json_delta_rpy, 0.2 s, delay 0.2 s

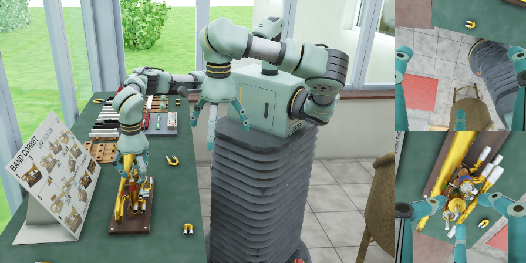R 603 -105 156, -1 0 -100, -73 69 1, 55, tips 0 -32 146, 32 19 146, -32 19 146. L 517 152 361, 0 0 -100, 0 -100 0, 142, tips 0 82 147, 71 -41 147, -71 -41 147. Base. Camera 1135 662 735, -66 -62 -43, -69 73 0

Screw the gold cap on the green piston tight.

{"right": {"position": {"x": -10.1, "y": -8.2, "z": 0.2}, "grip": 0.41}, "left": {"position": {"x": -0.4, "y": 0.1, "z": 0.2}}}
